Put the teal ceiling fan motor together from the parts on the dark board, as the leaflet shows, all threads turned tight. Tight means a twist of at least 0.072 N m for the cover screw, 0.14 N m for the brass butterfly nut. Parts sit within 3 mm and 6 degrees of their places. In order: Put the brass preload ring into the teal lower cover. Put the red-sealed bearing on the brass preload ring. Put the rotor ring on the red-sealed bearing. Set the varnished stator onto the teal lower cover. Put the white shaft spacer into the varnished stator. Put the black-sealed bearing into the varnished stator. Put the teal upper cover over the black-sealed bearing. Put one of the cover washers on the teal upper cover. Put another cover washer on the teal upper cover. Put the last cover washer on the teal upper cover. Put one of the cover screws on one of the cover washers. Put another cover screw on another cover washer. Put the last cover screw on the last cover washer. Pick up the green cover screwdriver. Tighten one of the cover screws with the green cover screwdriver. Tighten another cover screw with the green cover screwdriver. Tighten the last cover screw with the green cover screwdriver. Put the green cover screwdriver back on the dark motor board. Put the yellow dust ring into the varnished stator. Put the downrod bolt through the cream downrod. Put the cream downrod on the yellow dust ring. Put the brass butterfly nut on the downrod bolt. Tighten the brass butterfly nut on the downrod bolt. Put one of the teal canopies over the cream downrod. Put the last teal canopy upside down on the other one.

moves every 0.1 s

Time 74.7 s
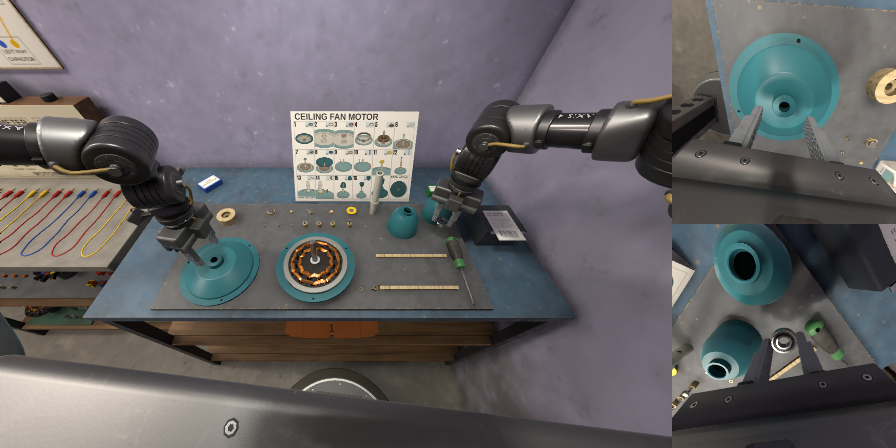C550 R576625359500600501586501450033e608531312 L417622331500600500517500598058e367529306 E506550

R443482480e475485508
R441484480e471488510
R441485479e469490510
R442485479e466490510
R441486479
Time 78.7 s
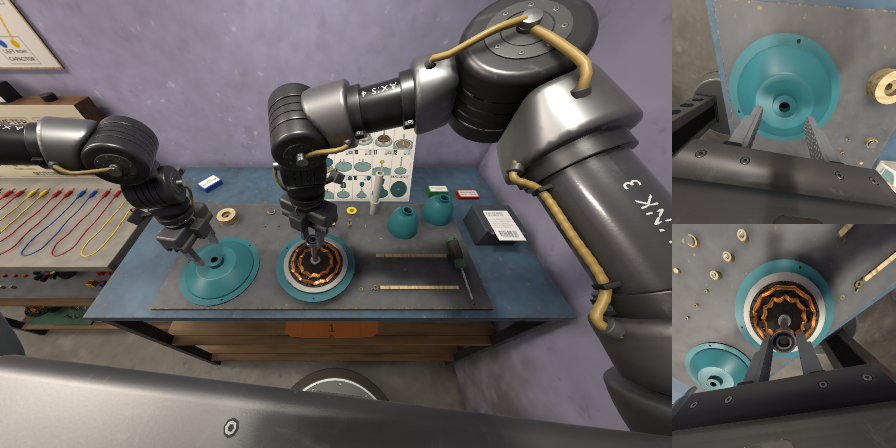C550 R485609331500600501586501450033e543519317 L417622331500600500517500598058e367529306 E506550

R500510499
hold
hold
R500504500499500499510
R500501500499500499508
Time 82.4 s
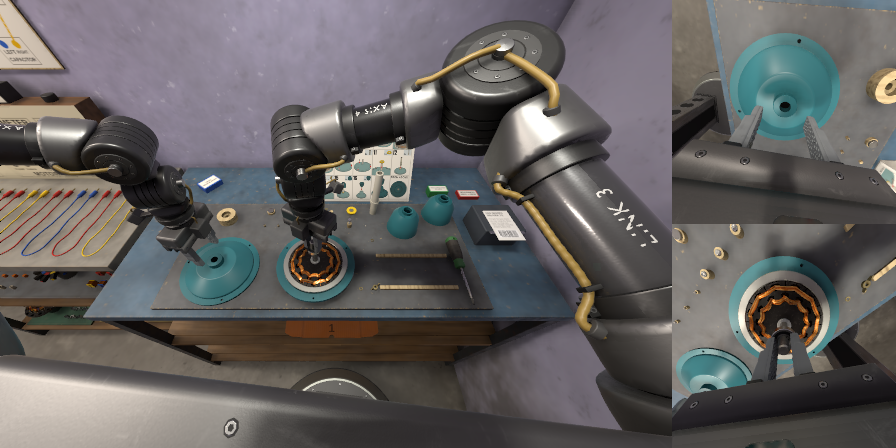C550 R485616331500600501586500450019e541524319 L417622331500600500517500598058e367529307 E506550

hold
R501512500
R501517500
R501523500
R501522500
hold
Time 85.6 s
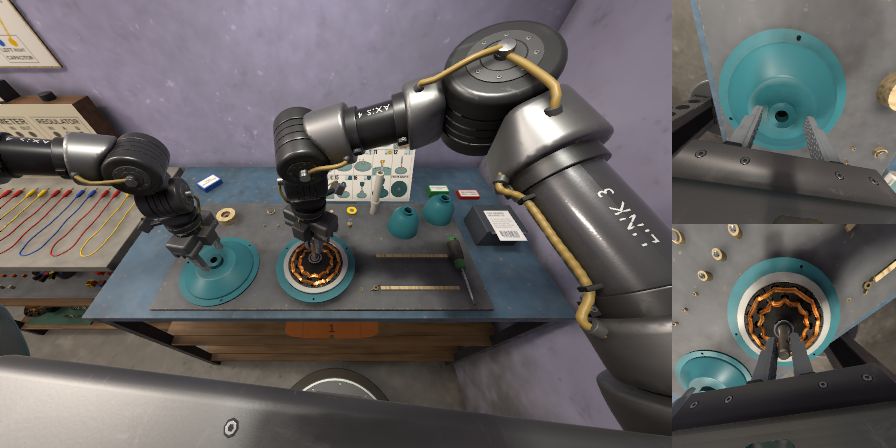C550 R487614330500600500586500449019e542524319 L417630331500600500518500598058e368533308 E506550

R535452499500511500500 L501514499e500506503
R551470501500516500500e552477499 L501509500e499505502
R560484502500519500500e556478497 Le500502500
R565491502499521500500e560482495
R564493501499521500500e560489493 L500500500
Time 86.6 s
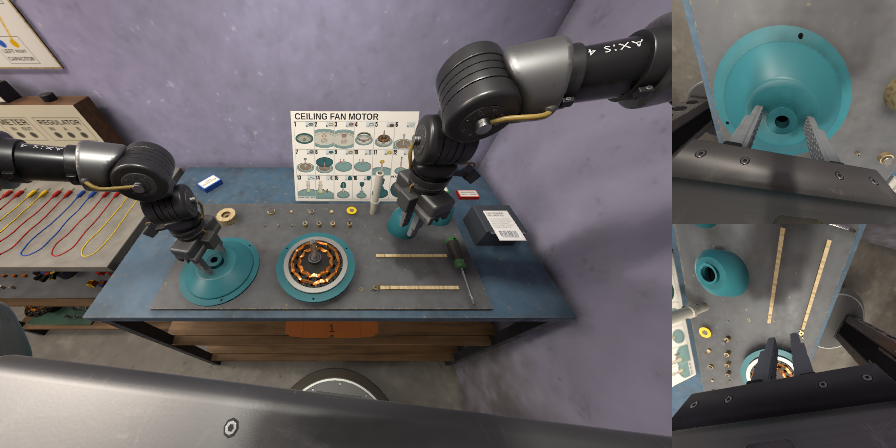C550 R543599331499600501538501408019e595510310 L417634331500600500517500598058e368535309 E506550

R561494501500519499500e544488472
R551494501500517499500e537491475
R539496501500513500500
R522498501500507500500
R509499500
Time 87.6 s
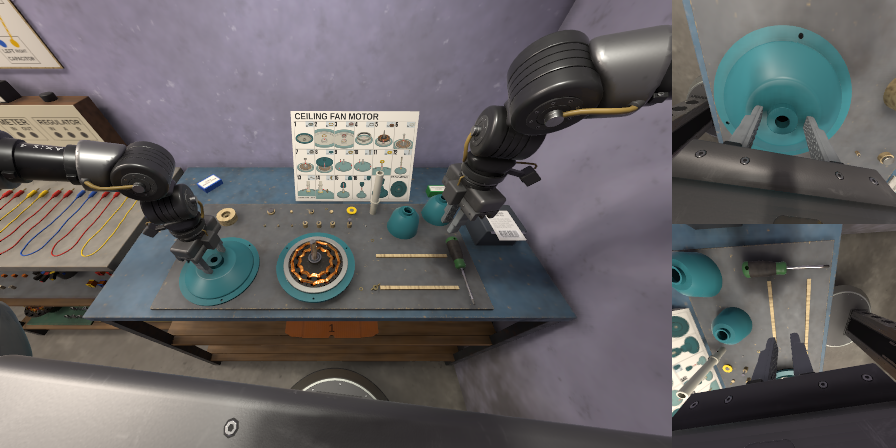C550 R563597331500600500517500402019e612508300 L417634331500600500517500598057e368535309 E506550

L500500500500500500460
L500500500500500500460
L500500501501500500461
R500500500
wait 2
L500486500
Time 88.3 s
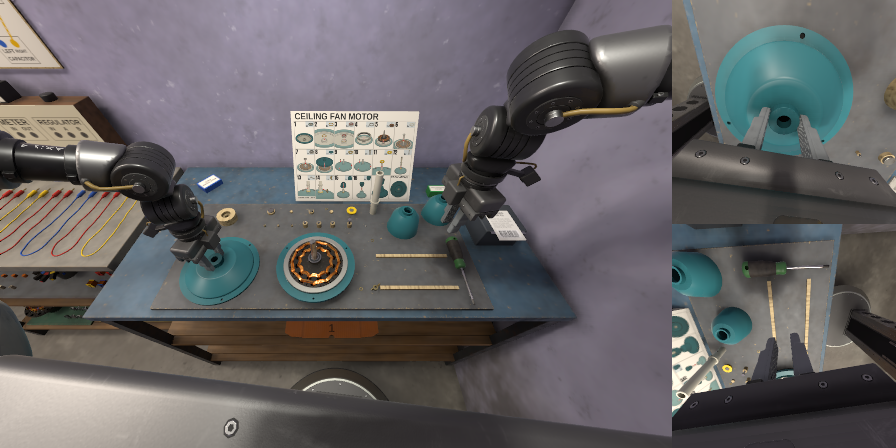C550 R563597331500600500517500402019e612508300 L417634331500600500518500598039e368535310 E506550

L501472501
L507455506500501499500
L514446513500502500500e512466500
L527450525500504500500e525465512
L537461535500505500500e539470523
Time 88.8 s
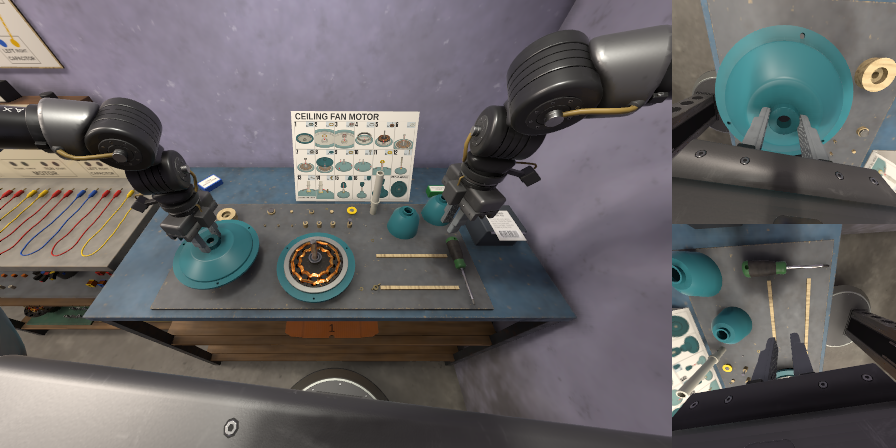C550 R563597332500600501517501402019e613508300 L422615336500600500520500598039e372524309 E506550

L545473542500506500500e546479529
L547477542500507500500e550482529
L550477536501508500500e552484526
L554475527501508500500e553483522
L557474511501508500500e550482516
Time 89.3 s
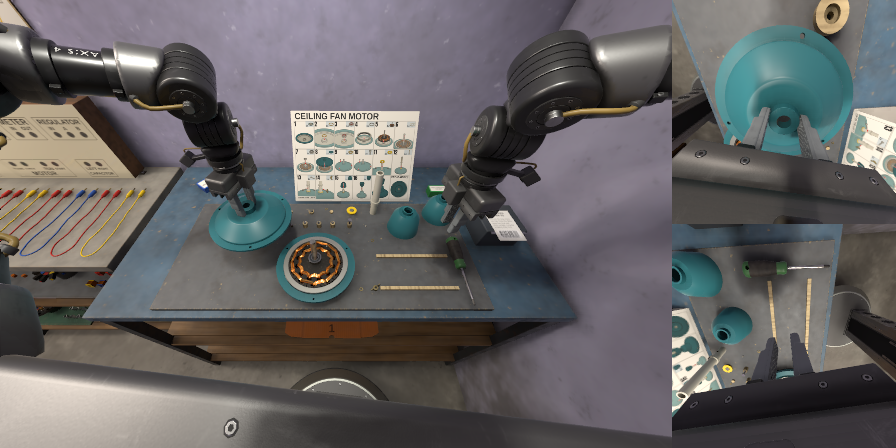C550 R563597331500600500517500402019e612508300 L445603353500600500531500595039e396515322 E506550

L559474497501508500500e546481510
L557475480501508500500e539481505
L553476468500508500500e536475498
L549477460500508499500e534470493
L545481457500507500500e533475493
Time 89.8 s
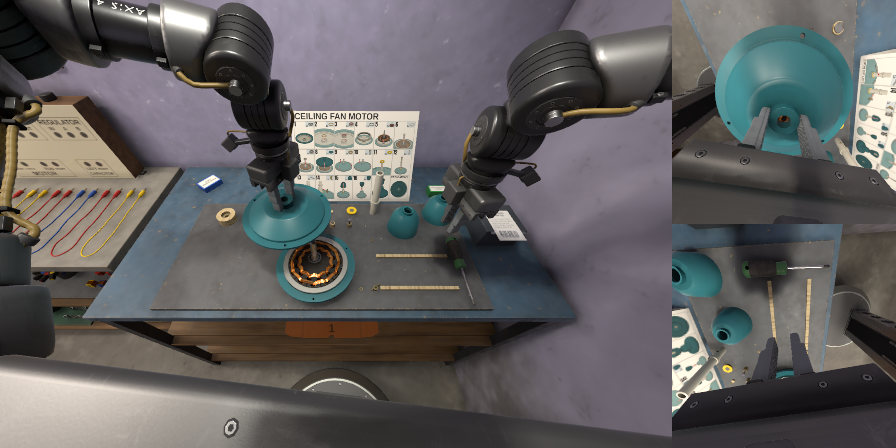C550 R563597331500600500517500402019e612508300 L472592344500600500544500590039e416504324 E506550

L540493460500506500500e531487498
L534508466499505500500e529500504
L521525480e521513510
L508535491e512522514
L500537499e506524514
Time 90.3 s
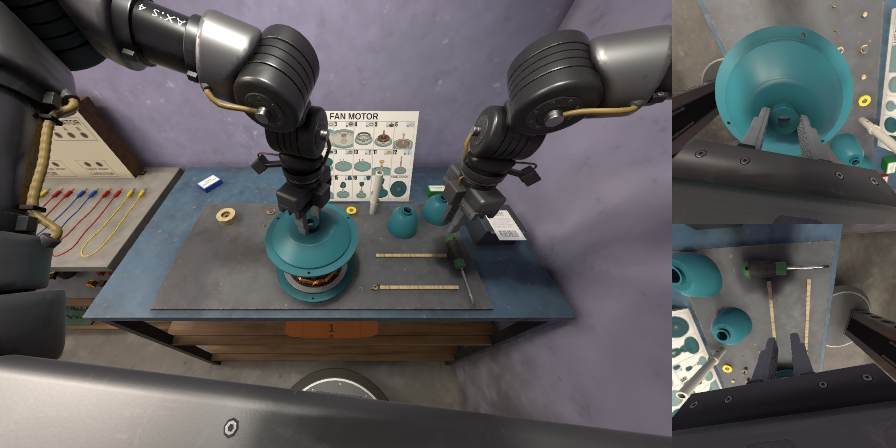C550 R563597331500600500517500402019e612508300 L485597331500600500550500587039e428505326 E506550

L498532500e504521511
L500518499e503514507
L500506499e501505502
Le500499500
hold
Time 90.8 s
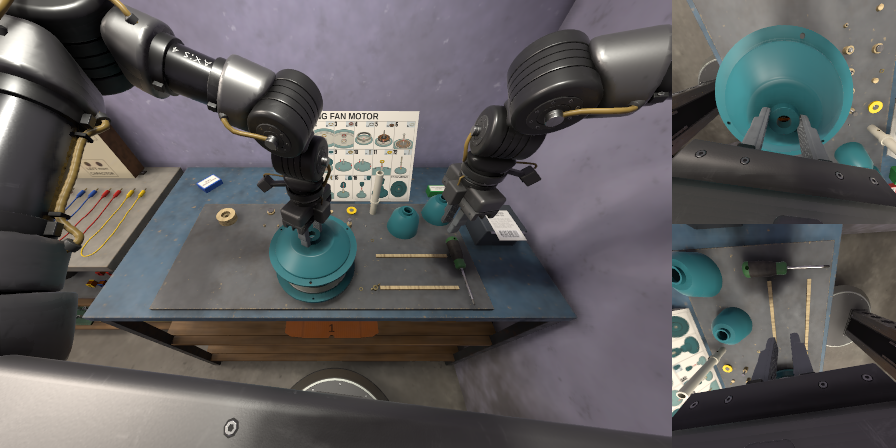C550 R563597331500600500517500402019e612508300 L485606331500600500549500587039e429511329 E506550

hold
hold
hold
hold
hold
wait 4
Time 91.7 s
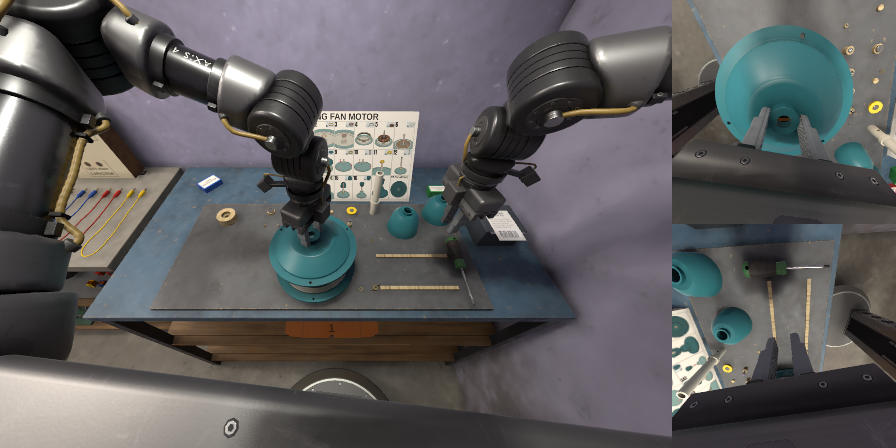C550 R563597331500600500517500402019e612508300 L485607331500600500549500587039e429511329 E506550

L501502498501501500500
L501505497
L501507497
L500506499
hold
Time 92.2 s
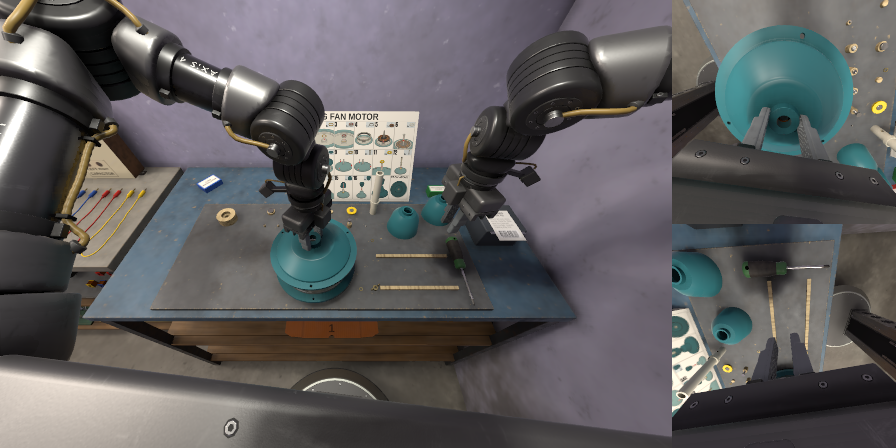C550 R563597331500600500517500402019e612508300 L485610330500600501550499586039e430513330 E506550

hold
hold
L500511499
L500523500
L500532500
L500530501
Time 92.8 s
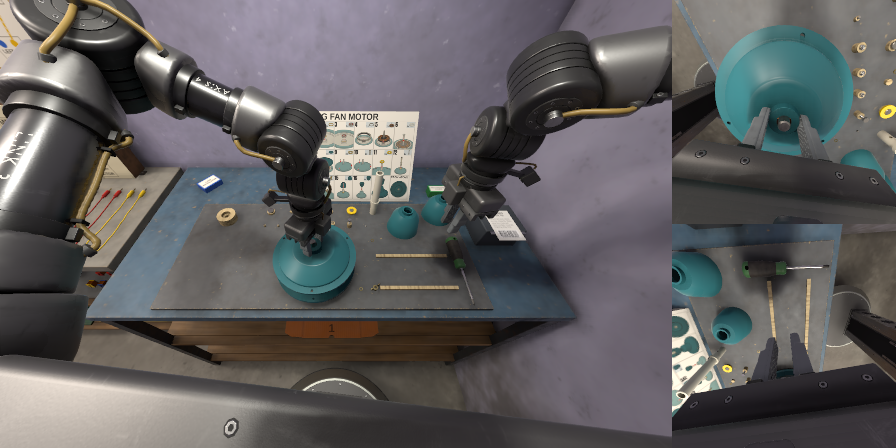C550 R563597331500600500517500402019e612508300 L485617331500600501550499586039e431519333 E506550

L500524499e505517506
L500516499e504511503
L500511499e503508502
L500510500e502508502
L500506500e501505502
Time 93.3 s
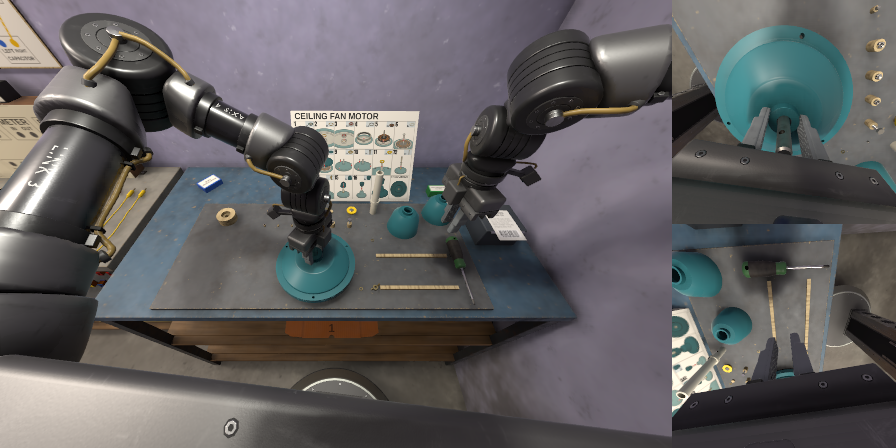C550 R563597331500600501517500402019e612508300 L485626331500600500550500586039e433525335 E506550

Le501503501
hold
hold
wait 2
L500502500
L500500500
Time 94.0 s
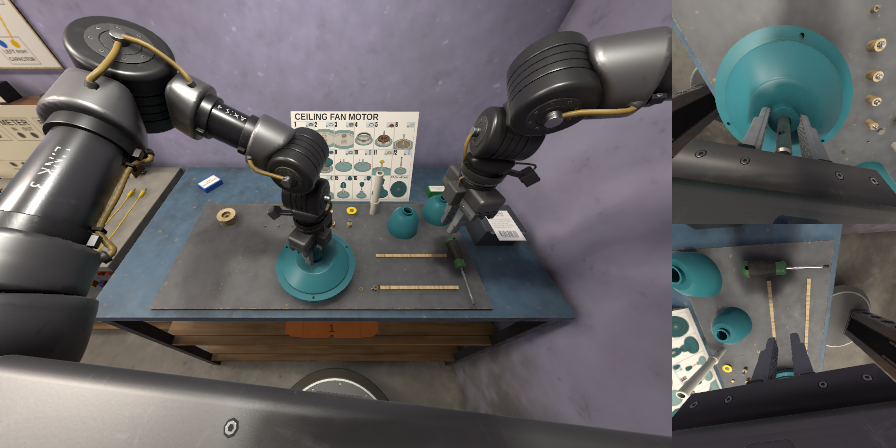C550 R563597331500600501517501402019e612508300 L485626331500600500550500586039e433525335 E506550

hold
hold
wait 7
L500501500500500500513
hold
hold
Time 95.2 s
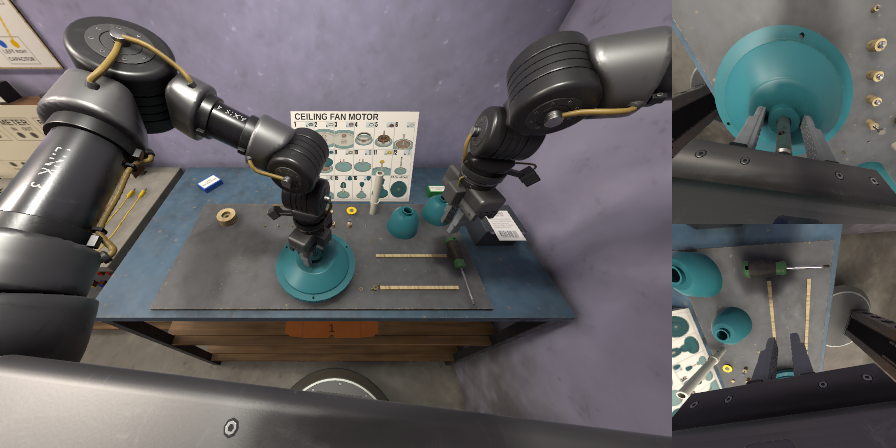C550 R563597331500600500517500402019e612508300 L485627331500600500550500586052e433526335 E506550

hold
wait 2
L500486499
L500470500
L500450500e491461486
L500443503e491456482
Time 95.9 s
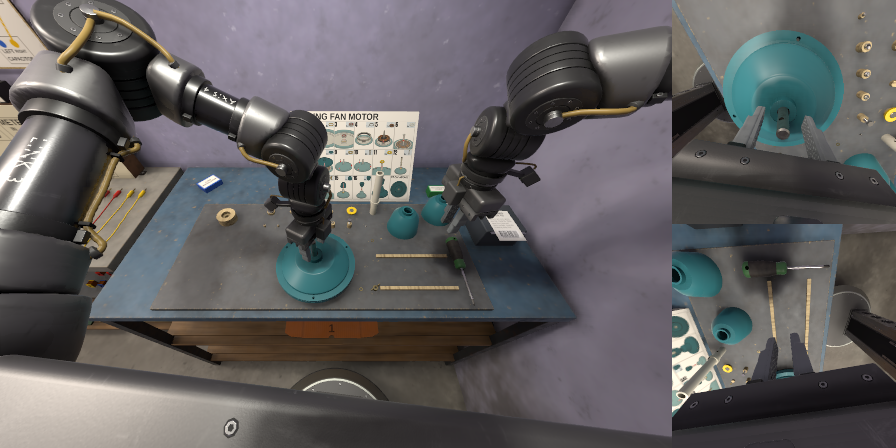C550 R563597331500600500517500402019e612508300 L485617330500600500550500586052e431518332 E506550

L501453520
L503477539
L504505553
L504526558
L504537559e521530513
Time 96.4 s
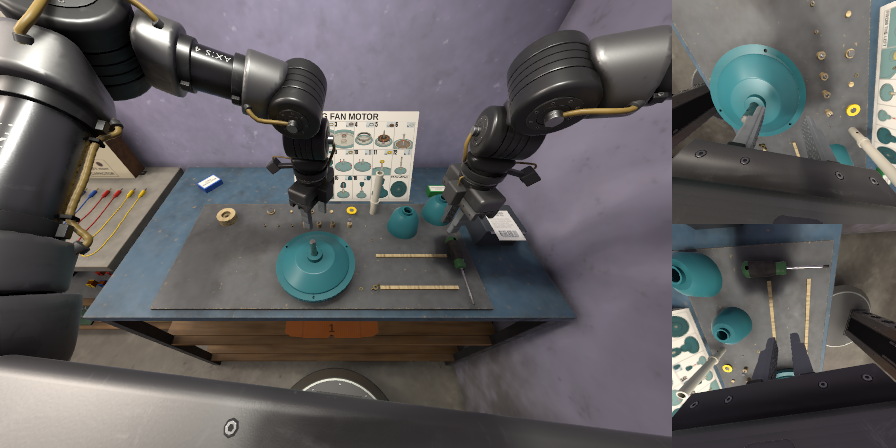C550 R563597331500600501517500402019e612508300 L487608348500600500550500586052e432514331 E506550

L504539559e525533512
L504539558e530534510
L504539558
L504537557
L504536554e543552503
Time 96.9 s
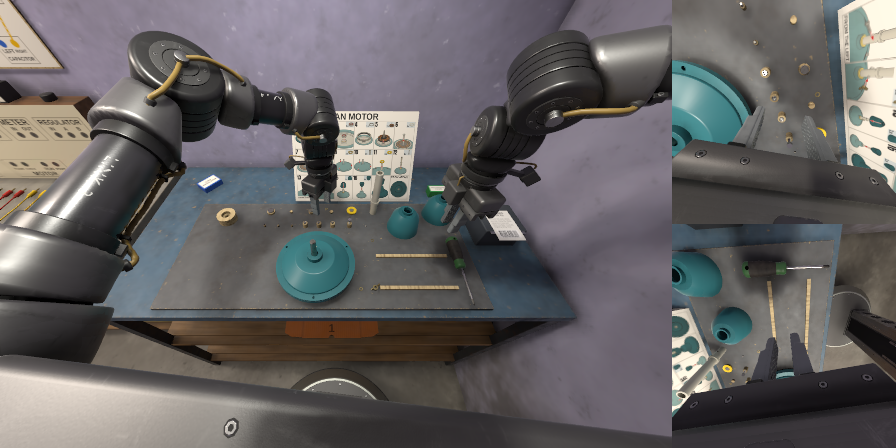C550 R563597331500600501517501402019e612508300 L489626376500600499550501586052e448531336 E506550

L504533545e542553501
L502530532e539550495
L501520518
L501510507
hold
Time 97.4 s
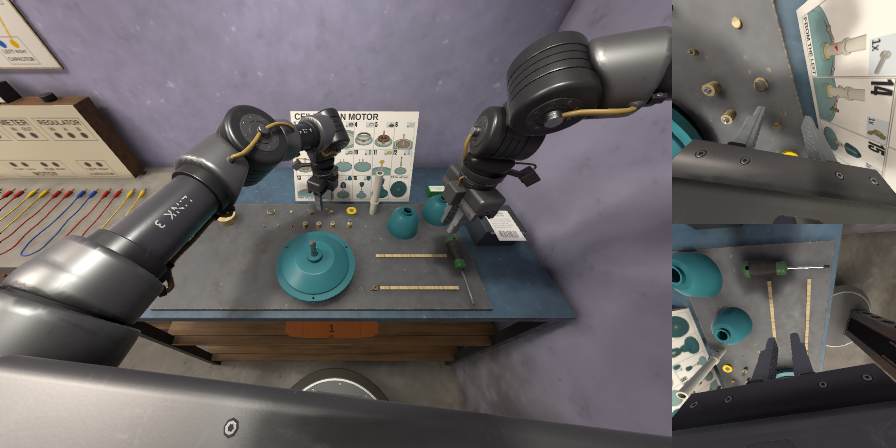C550 R563597331500600500517500402019e612508300 L490637390500600500550500586052e463550334 E506550

hold
hold
hold
hold
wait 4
L499507500500500500465
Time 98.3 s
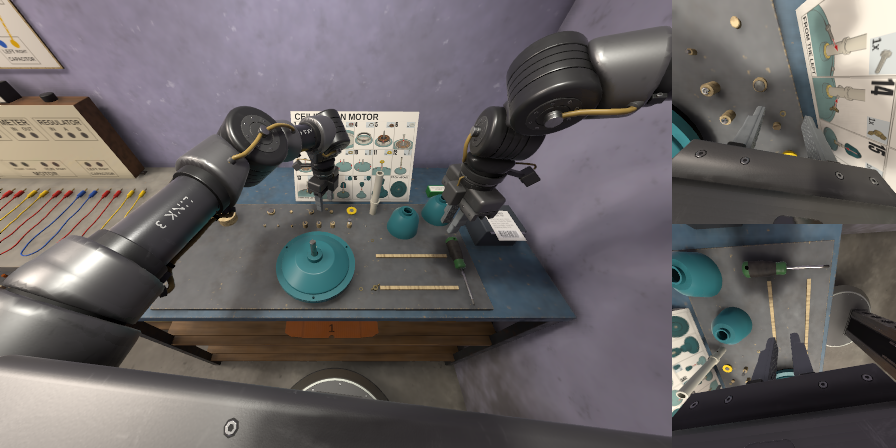C550 R563597331500600500517500402019e612508300 L490638390500600500550500586052e463550334 E506550

L499513500
L500517500
L500513500
L500508500
L500503500
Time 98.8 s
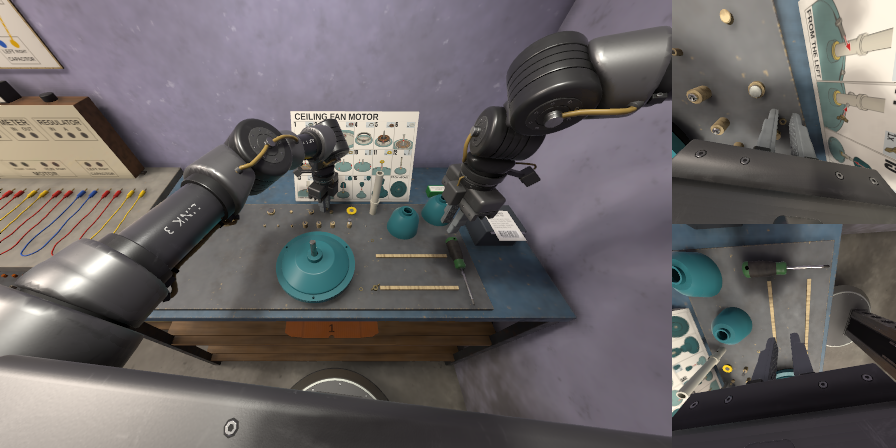C550 R563597331500600500517500402019e612508300 L490643390500600500550500586017e464555334 E506550

hold
hold
hold
L500502500500500500492
hold
hold
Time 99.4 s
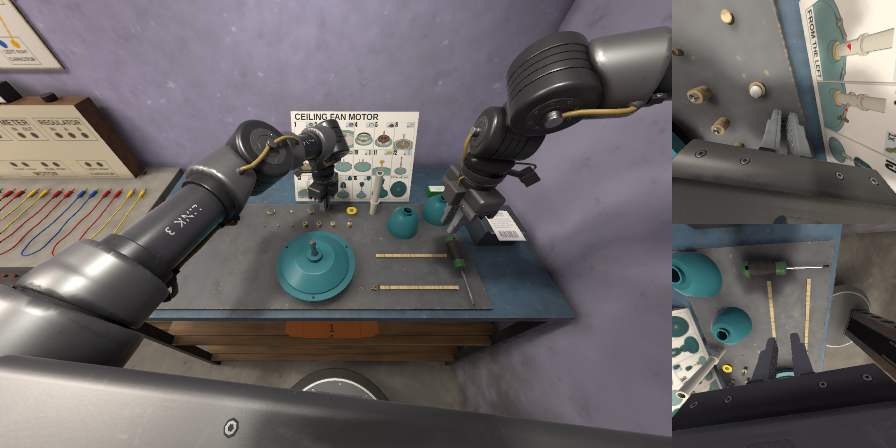C550 R563597331500600501517501402019e612508300 L490643390500600500550500586009e465555334 E506550

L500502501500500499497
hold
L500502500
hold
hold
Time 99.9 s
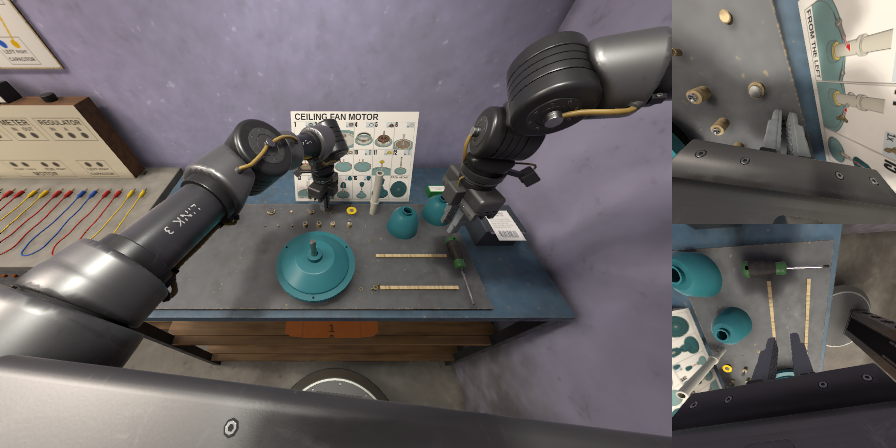C550 R563597331500600501517501402019e612508300 L490643390501600500550500586008e464555334 E506550

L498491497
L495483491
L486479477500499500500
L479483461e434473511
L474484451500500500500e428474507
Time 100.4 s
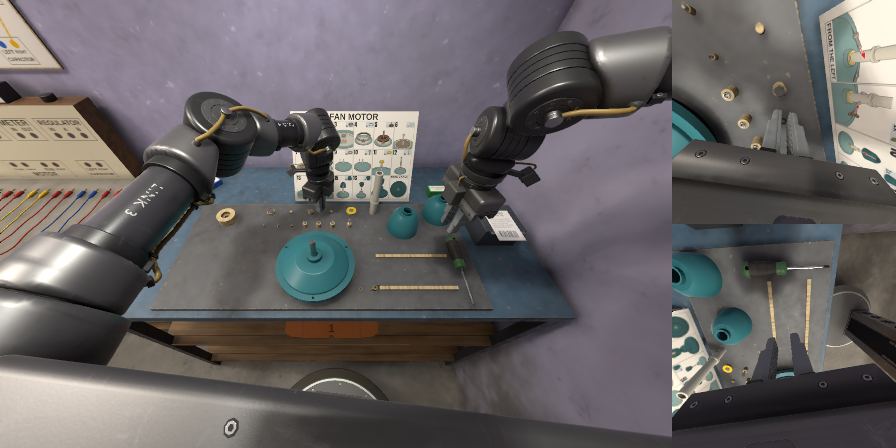C550 R563597331500600500517500402019e612508300 L485638382500600500550500587009e448545337 E506550

L472485448
L470486445
L471486444
L470487444
L471488445e456487490
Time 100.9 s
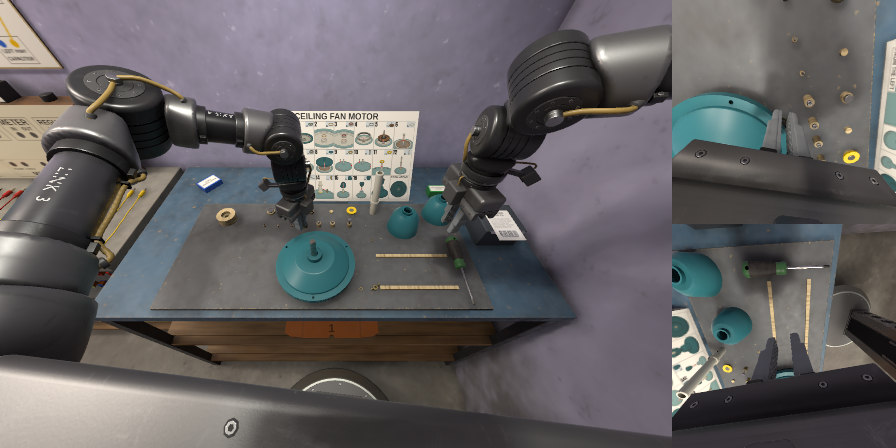C550 R563597331500600500517500402019e612508300 L472630357501600501550499586008e419537336 E506550

L475495455
L482503467
L490507482
L496504492
hold
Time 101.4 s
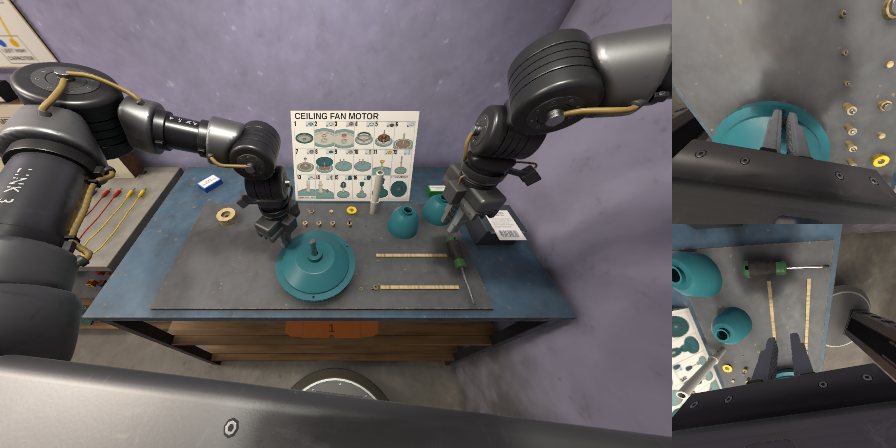C550 R563597331500600500517500402019e612508300 L464630343500600501550499587008e409536334 E506550

hold
L500500500
hold
hold
hold
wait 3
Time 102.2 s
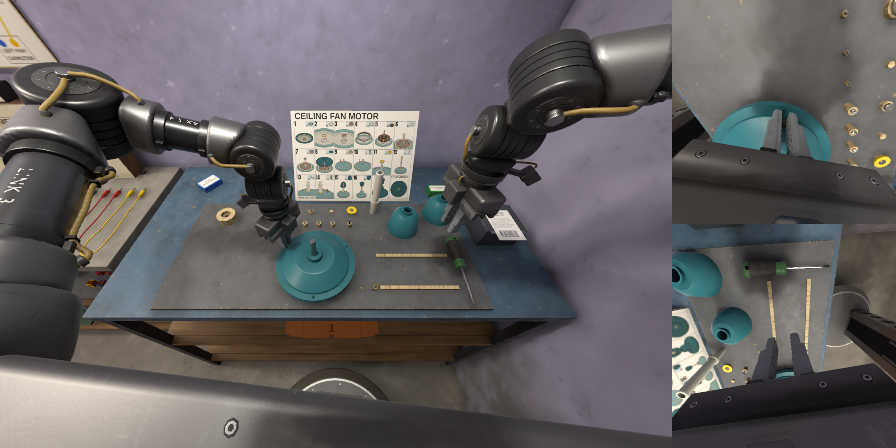C550 R563597331500600500517500402019e612508300 L464630343500600500550500587008e409536334 E506550

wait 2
L497505501
L495510502
L495512502
L497510502
L499506501
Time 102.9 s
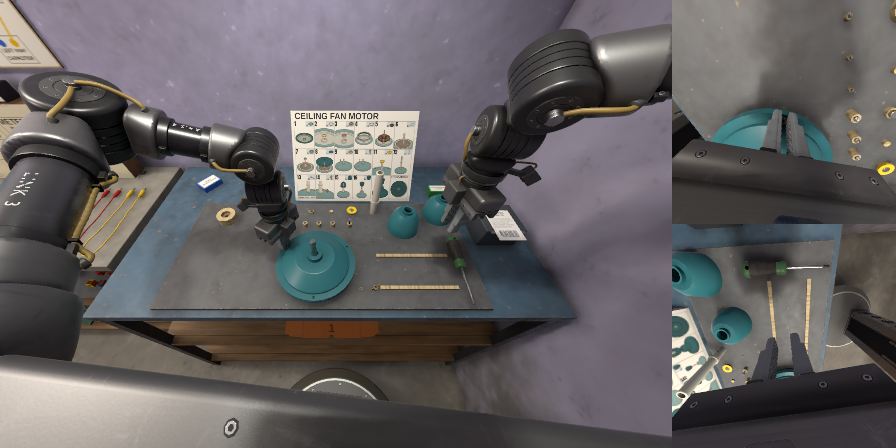C550 R563597331500600500517500402019e612508300 L463634344500600500550500587008e409538334 E506550

hold
hold
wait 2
L500501500500500500506
hold
hold
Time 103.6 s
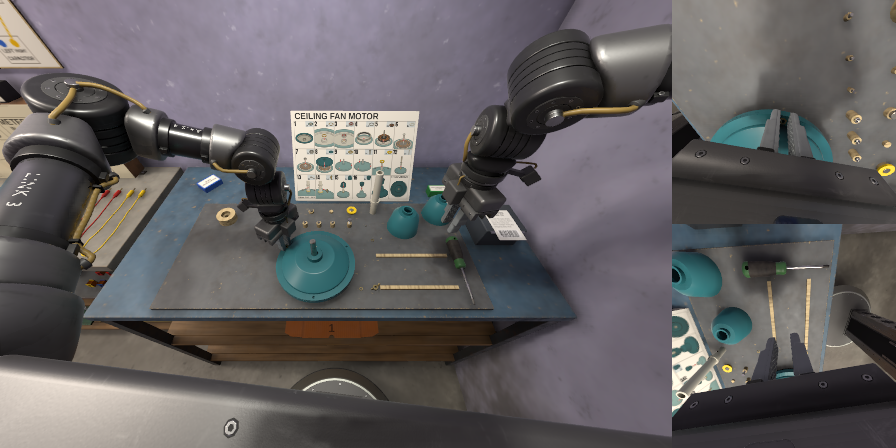C550 R563597331500600500517500402019e612508300 L463634344500600500550500587014e409539334 E506550

hold
hold
hold
R490508496500492500497 L495491498500499500500
R479517492500482500497 L489480497500498500500
R465529487500471500500 L475469494501495500500
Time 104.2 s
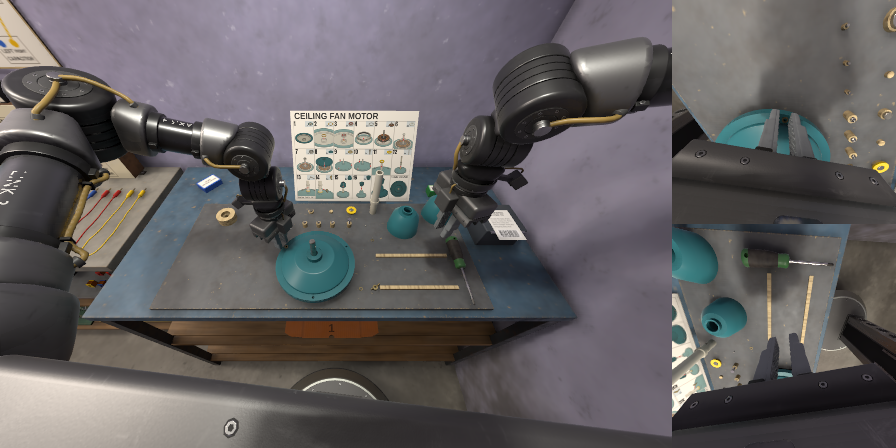C550 R558601330500600500532500405016e610509302 L460629343500600500549500587014e406536333 E506550

R456535483500463500500 L461465490500492500500e462474480
R451540481500459500500 L452463487500489500500e455464472
R450540481500458500500 L450463486500489500500e455465467
R451540481500458500500 L451464486500489500500e455473464
R451541480500457500500 L451463486499489500500e456474460
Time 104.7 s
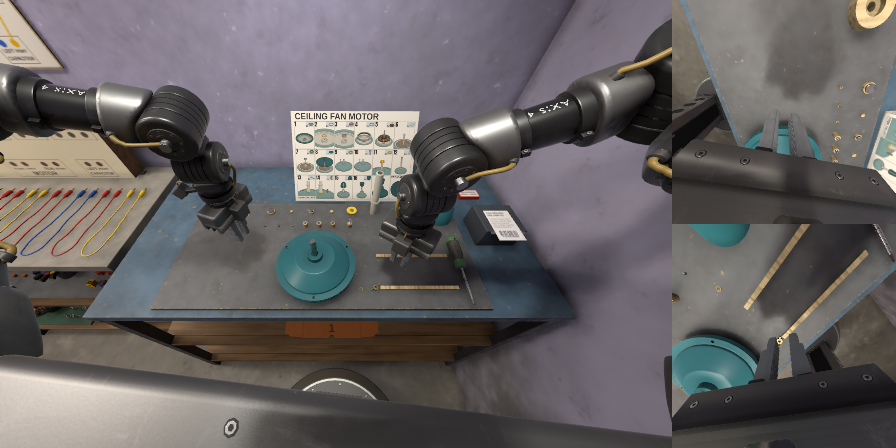C550 R535620321500600500585500447016e590519316 L437612337500600501533499595014e386523320 E506550

R451540481500458500500 L451464487499489500500e459474457
R453539482500460500500 L453465487499489500500e463480457
R463534486500469501500 L461471488499491500500e469489463
R475528490500478501500 L470477491500493501500e479491472
R488517495500489501500 L483487496e490493484
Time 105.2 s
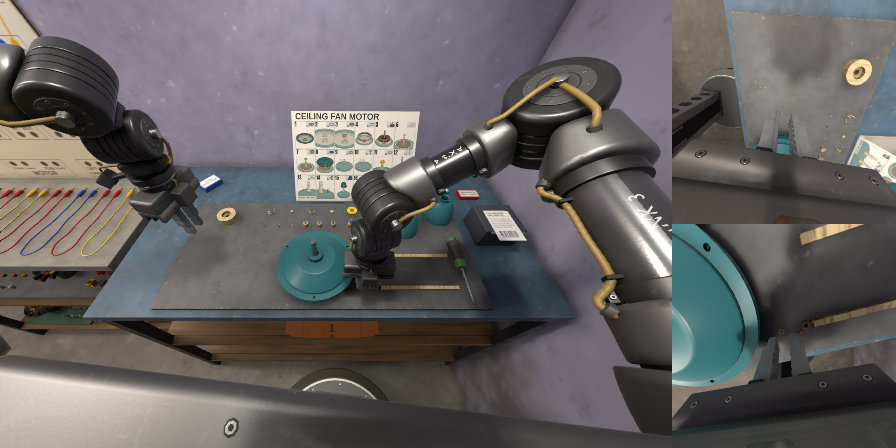C550 R517637314500600500600500498016e568533324 L419598332501600501518499598014e369514301 E506550

L495494499
L500499500
R501499500501500500500
hold
hold
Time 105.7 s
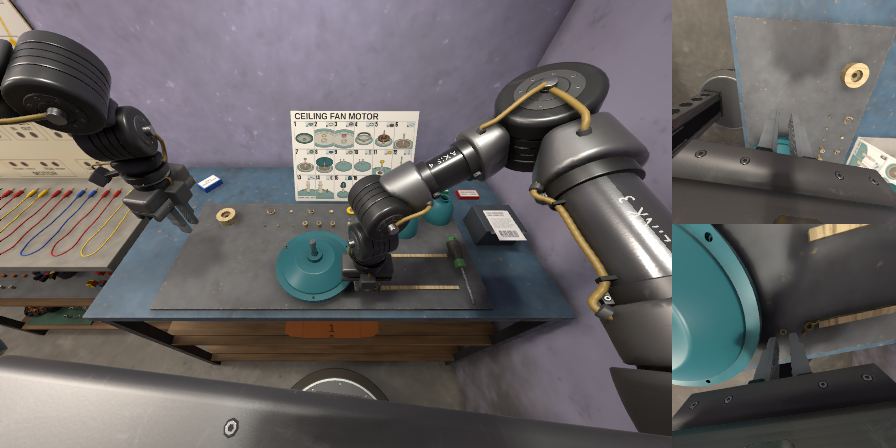C550 R516638314500600501600500500016e566534324 L418597332500600501518499598014e368513299 E506550

hold
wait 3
R500500500
hold
hold
R500506500
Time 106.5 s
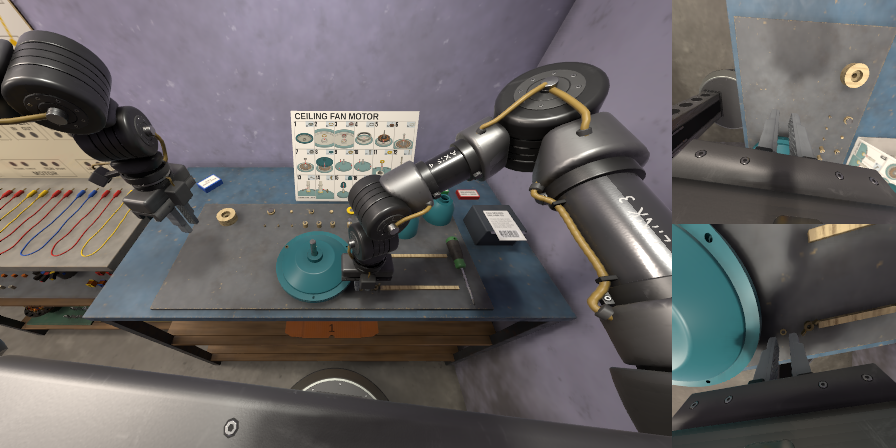C550 R516638314500600501600500500016e566534324 L418597332500600501518499598014e368513299 E506550

R500513500499500500500
R500515499
R500513499
R500508500
hold
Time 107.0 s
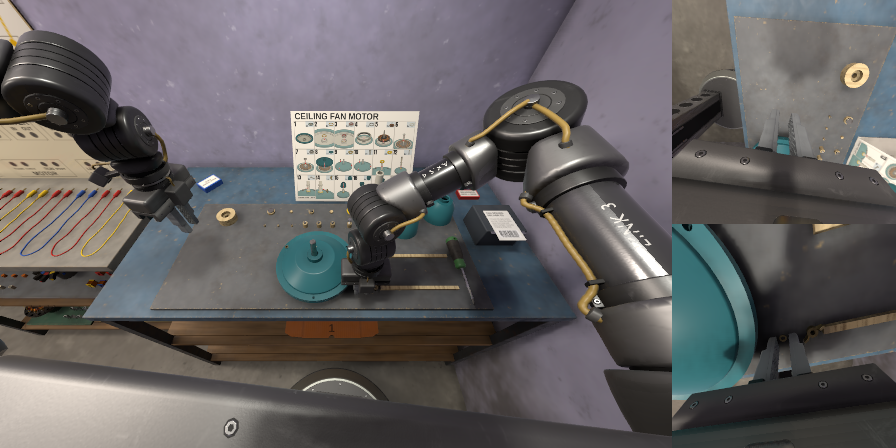C550 R516643314500600500600500500016e565539325 L418597332500600501518499598014e368513299 E506550

R500501500
hold
hold
R500501500500500500493
hold
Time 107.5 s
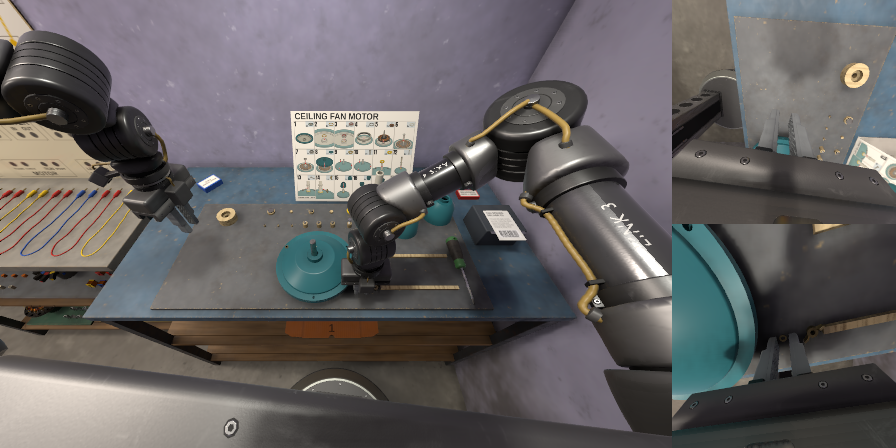C550 R516643314500600500600500500016e565539325 L418597332500600501518499598014e368513299 E506550

hold
hold
R500501500500500500497
hold
hold
R500491500
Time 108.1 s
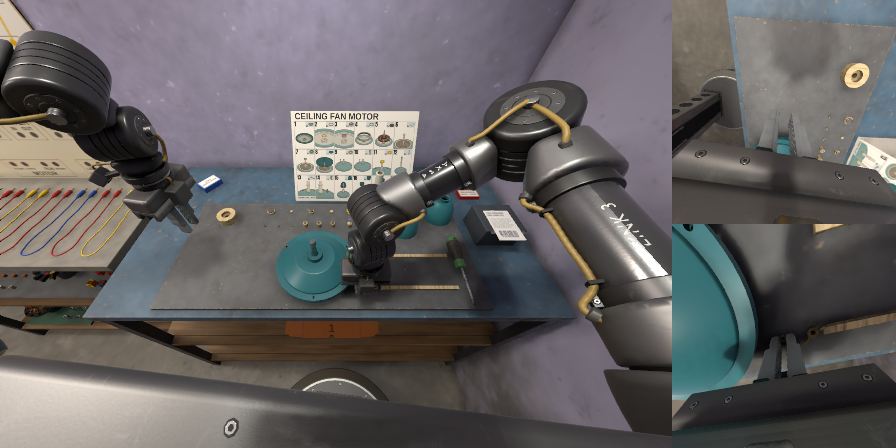C550 R516643313500600500600500500009e565539325 L418597332500600501518499598014e368513299 E506550

R497480499e498480497
R486469496
R473467490
R459473486
R451483484
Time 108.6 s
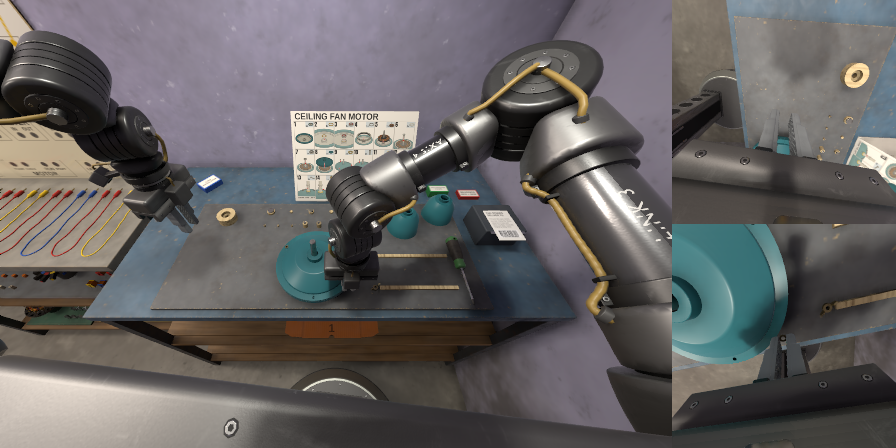C550 R505630310500600500600500500009e557529323 L418597332500600501518499598014e368513300 E506550

R448489483
R450492484
R461499487
R474506491
R488507495e486504497
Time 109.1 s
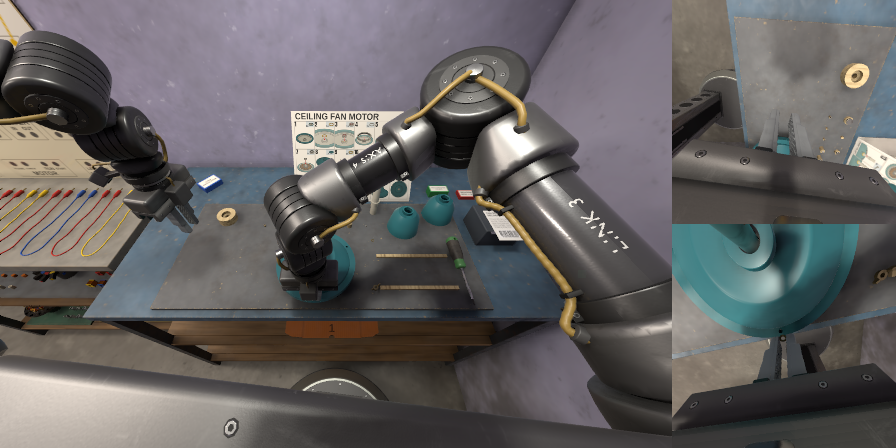C550 R486629304501600500600499500009e538529319 L418597332500600501518499598014e368513300 E506550

R496504499
hold
hold
hold
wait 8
R500505501
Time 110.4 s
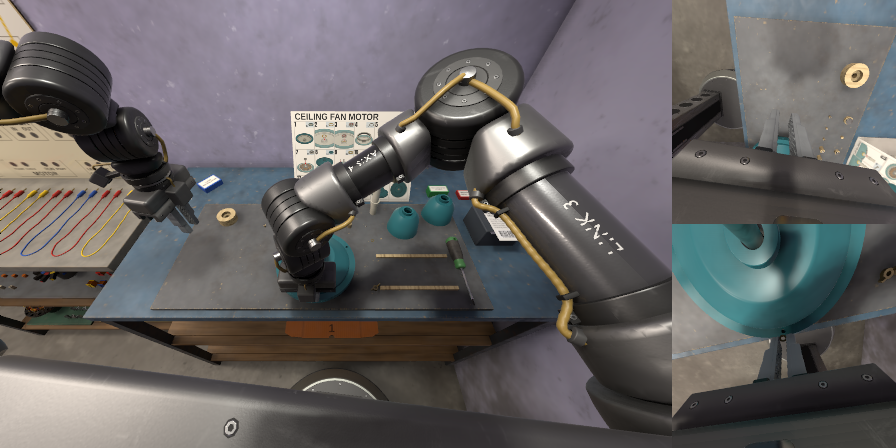C550 R485630304500600500600500500009e536530318 L418597332500600501518499598014e368513299 E506550

R501510501
R501513501
R501510501
R500506500
hold
